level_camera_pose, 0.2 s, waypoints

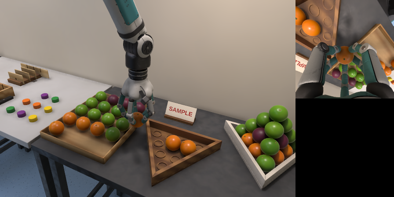R -21 432 639, 0 100 0, -77 0 63, 45, tips 0 -30 146, 29 -9 146, 18 25 146, -18 25 146, -28 -9 146. Base. Camera 1404, 2 49 87, 100 -4 0
R495608410500600500423500563045t500500500i500500500m500500500r500500500l500500500 B500500500

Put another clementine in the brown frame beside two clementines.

R520611410500600500423500564030t500511495i485505493m491488493r510487493l514504493 B501500500
